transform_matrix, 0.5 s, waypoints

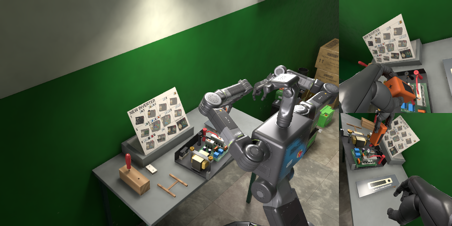R 356 -430 271, 0 0 -100, 74 67 0, 19, tips 15 23 124, 15 71 125, 6 43 74, -10 40 66, -22 39 59. L 406 -117 291, 0 -2 -100, -82 -57 1, 35, tips 14 -21 124, 24 -71 126, 6 -71 125, -10 -43 56, -22 -42 50. Base. Camera -476 1190 1375, 59 -57 -57, -70 -71 -1
right matrix: -0.669 0.743 -0.001 0.356 0.743 0.669 0.004 -0.430 0.003 0.002 -1.000 0.271; gripper: 0.019; thumb: 0.015 0.023 0.124; index: 0.015 0.071 0.125; middle: 0.006 0.043 0.074; ring: -0.010 0.040 0.066; little: -0.022 0.039 0.059
left matrix: 0.574 -0.819 0.001 0.406 -0.819 -0.574 -0.021 -0.117 0.018 0.012 -1.000 0.291; gripper: 0.035; thumb: 0.014 -0.021 0.124; index: 0.024 -0.071 0.126; middle: 0.006 -0.071 0.125; ring: -0.010 -0.043 0.056; little: -0.022 -0.042 0.050
base: 0.000 0.000 0.000

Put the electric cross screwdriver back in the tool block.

right matrix: -0.669 0.743 0.000 0.356 0.743 0.669 0.003 -0.430 0.002 0.003 -1.000 0.271; thumb: 0.014 0.023 0.124; middle: 0.006 0.044 0.074; little: -0.021 0.040 0.059
left matrix: 0.629 -0.777 0.012 0.402 -0.777 -0.629 -0.024 -0.068 0.026 0.006 -1.000 0.325; gripper: 0.020; thumb: 0.021 -0.067 0.104; index: 0.021 -0.047 0.117; middle: 0.005 -0.048 0.115; little: -0.021 -0.041 0.051
